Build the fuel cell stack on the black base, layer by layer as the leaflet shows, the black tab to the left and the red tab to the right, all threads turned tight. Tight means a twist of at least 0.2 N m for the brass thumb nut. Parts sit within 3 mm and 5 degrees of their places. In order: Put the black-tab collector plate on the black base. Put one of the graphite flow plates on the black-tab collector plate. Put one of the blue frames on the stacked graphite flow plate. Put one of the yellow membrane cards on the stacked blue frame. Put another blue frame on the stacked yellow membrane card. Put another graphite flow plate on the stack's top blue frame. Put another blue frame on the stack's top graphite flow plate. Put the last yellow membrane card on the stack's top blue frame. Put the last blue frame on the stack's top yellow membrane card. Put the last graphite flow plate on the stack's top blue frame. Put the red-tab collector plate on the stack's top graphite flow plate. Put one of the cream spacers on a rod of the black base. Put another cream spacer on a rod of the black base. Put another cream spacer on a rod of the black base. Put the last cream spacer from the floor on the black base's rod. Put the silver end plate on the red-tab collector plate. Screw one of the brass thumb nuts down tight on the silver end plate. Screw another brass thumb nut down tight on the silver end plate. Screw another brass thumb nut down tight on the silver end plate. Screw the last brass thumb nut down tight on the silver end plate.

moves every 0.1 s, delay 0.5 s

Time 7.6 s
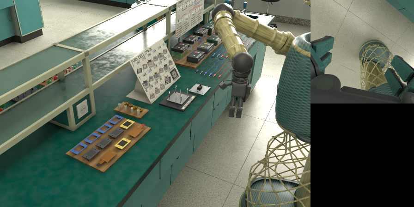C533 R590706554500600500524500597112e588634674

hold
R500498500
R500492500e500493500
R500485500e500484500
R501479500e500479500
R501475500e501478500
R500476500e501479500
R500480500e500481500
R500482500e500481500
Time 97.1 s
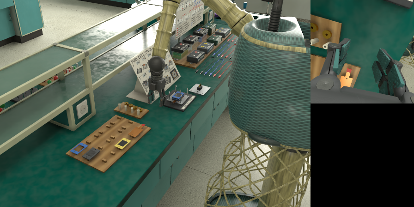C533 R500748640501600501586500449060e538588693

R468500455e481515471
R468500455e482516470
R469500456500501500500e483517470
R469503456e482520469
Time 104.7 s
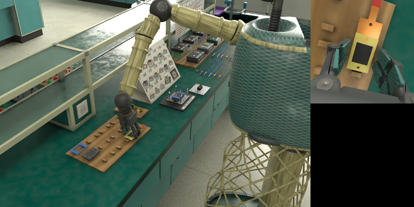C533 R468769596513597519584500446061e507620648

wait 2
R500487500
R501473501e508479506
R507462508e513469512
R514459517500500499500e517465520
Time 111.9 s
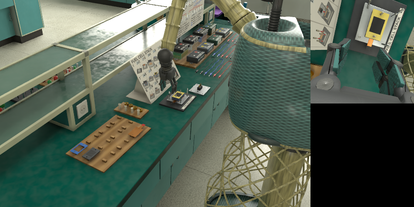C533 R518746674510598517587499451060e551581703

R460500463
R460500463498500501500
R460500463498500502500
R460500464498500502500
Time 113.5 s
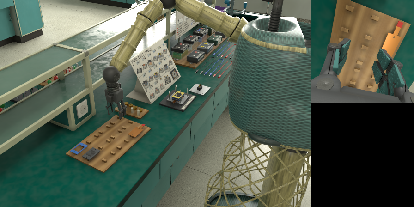C533 R446746608505600506586499449060e514610667

R460501464499501503500
R461506465499500503500
R462512467498500502500
R468524473
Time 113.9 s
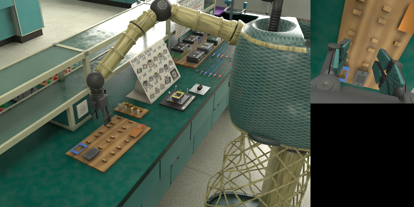C533 R429746592504600503586499448060e507622655

R477535481
R489535490500500502500
R497528498
R499515502
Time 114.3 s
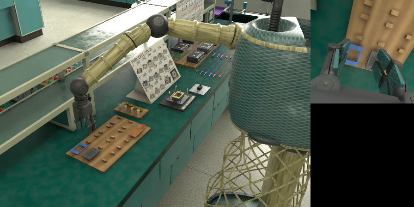C533 R411748576502600501585499448060e502637638

R500505501
hold
hold
R500507501
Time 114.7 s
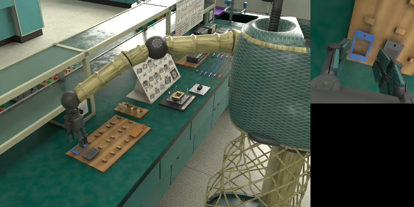C533 R403761568502600500585498447060e501659623

R500513501500501500500
R500515500
R499511500
R501507499
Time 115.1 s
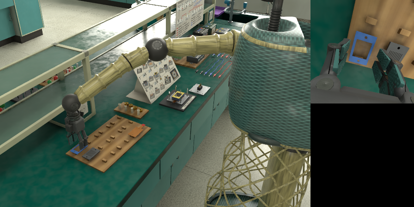C533 R403764569500600500585499447060e501661623

R501503500
hold
hold
R500499499500500501485
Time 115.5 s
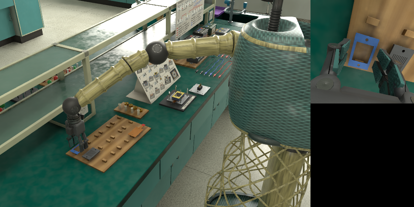C533 R403769569501600500585499447060e501665622

hold
R500500500500500500500
hold
hold
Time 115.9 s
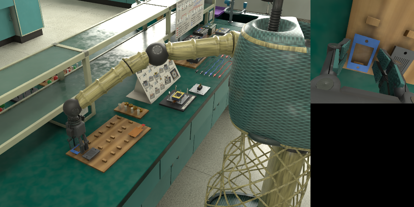C533 R403770569501600500585499447060e502667621

R500500500500500500495
hold
hold
R500488500
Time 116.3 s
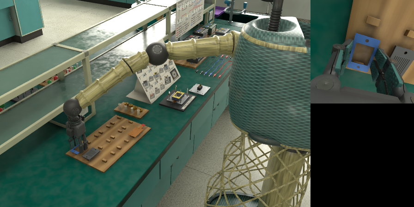C533 R403770569500600500585500447050e502667621

R501474501e498476506
R507462506e498458515
R514458512
R523464522
R532476530
R537487534
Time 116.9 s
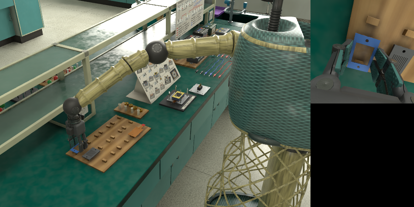C533 R403767569500600500585500447050e501665622

R538494535500499498500
R539498535e511468537
R539499535
R539500535
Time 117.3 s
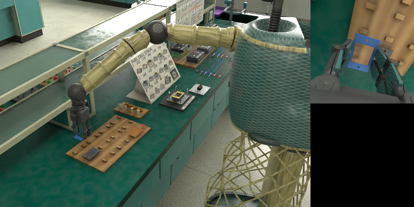C533 R411751576499600500585501447050e502644633

R539501536500499499500
R539500536
R538500536e517477530
R539500535e517478527
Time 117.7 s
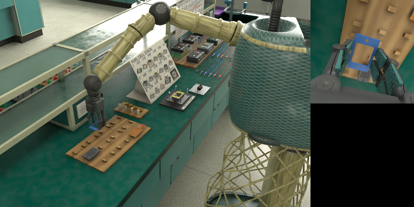C533 R428749591499600500585501447050e506626652

R539501535e518480528
R539501535e518482526
R538500536500499499500e520482527
R538500536
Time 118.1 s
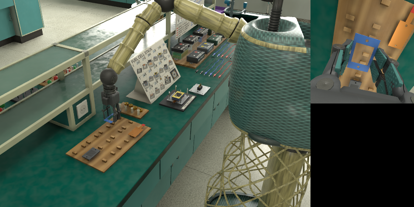C533 R445749607500600500586500448050e513614668

R538500535
R539500535
R539500535
R539500535e522485520
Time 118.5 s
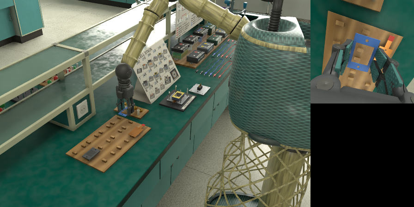C533 R462749623500600500586500448050e521605679

R538500535501499500500
R537500534
R538500534
R538500535500500499500
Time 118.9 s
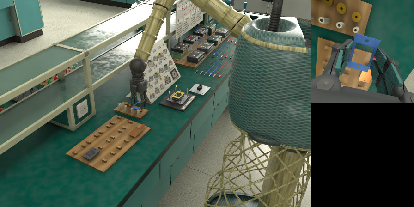C533 R479749639500600499586500449050e530597692

R539500535e526491522
R539500535e526490519
R538500534501499499500e528491519
R538500534e529493520
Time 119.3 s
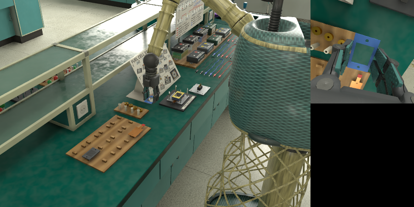C533 R496749654499600500586500450050e541591701

R538501535
R538502535
R536504533
R526508523
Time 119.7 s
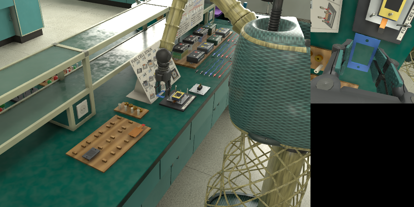C533 R513749670500600499587500450050e553586711

R515512514
R505509506
hold
R500499499
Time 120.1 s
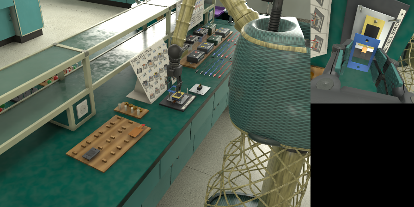C533 R530749685500600499587499451050e567584721

hold
R500500499
R499504499500499500500
R499508499
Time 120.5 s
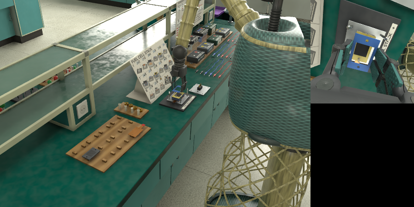C533 R536753691501600500587499451050e571585725

R499509499
R500509499
R500510499
R500510500
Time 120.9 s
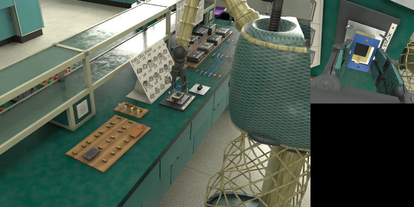C533 R536753691501600500587499451050e571585725

R500511500
R500511500
R500508500
R501503499500500500510
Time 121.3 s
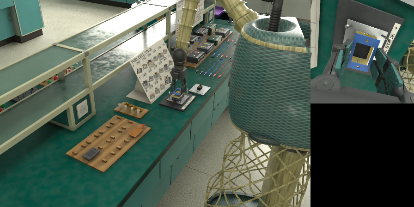C533 R536758690501600500587499451050e568589726

hold
hold
hold
R499500500
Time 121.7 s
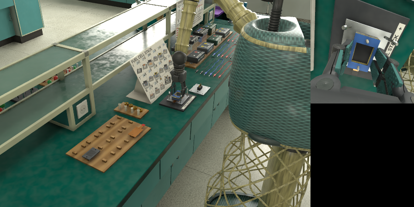C533 R536762691501600500587499451050e565593727

hold
hold
hold
R501487499
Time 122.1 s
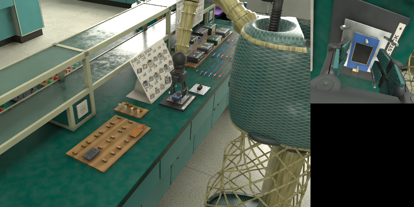C533 R536763690501600500587499451060e565594727

R499474498
R493468491
R485469481
R475480471
R468492464
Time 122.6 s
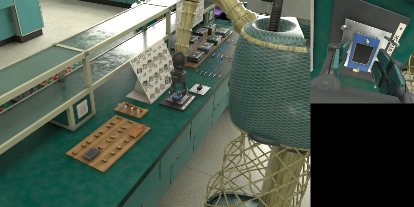C533 R536763691501600500587499451060e564594727

R465499461500501500500
R465500460
R466500460e469506475
R466500460e471507475
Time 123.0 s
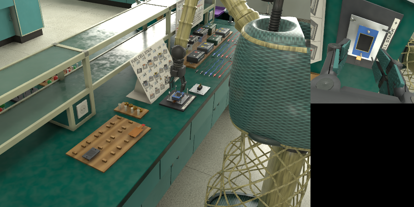C533 R533750687500600500587500451060e568583721

R465500460e473508476
R465500460e474509477
R466500460499501501500e475510477
R466499461e477509477
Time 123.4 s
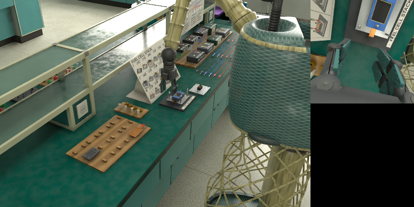C533 R518748670501600501587499450060e555584711

R466499461
R466500460
R465500461
R465500461
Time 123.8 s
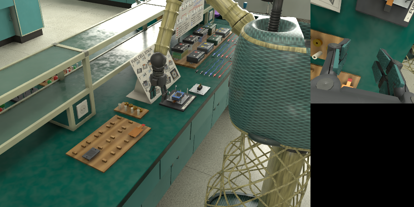C533 R503748652501600501587499450060e543587699

R466500460500501500500e479513473
R466499461e481512472
R466499461e482515473
R466500461e482517473
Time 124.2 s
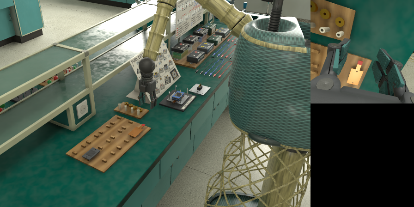C533 R487748635501600500586500450060e532593689

R466500461499501501500e483517473
R466500461
R466500461
R466500461
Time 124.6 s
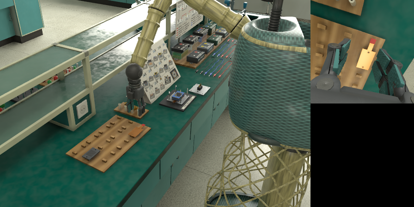C533 R472748617501600500586499449060e523599677

R466500461
R466500461e487521465
R466500461500501501500
R466501461
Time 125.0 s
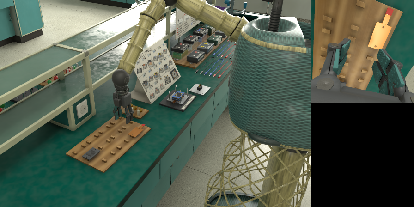C533 R457748600501600500586499448060e515608665

R466504462
R467510463
R472521468
R478530475
